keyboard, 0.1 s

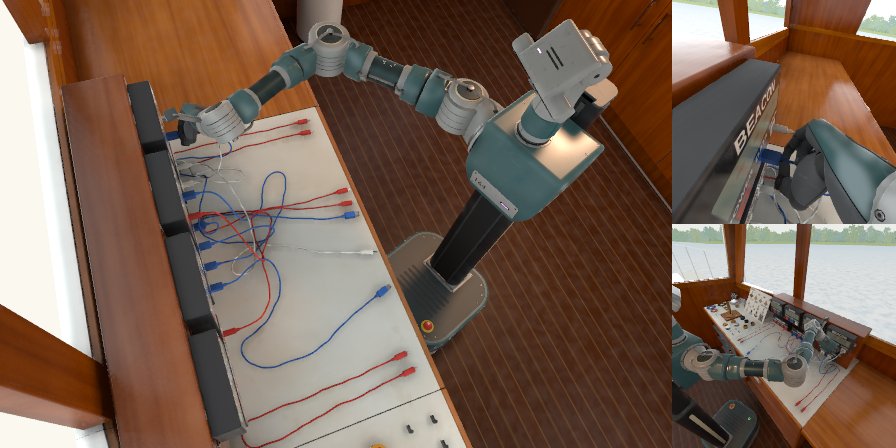R -299 995 739, -47 88 -11, -26 -2 97, 0, tips 17 38 105, 19 53 107, 7 44 65, -9 41 58, -21 41 52. Base. Camera 1985, 7 89 46, 100 -8 0

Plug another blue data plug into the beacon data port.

-
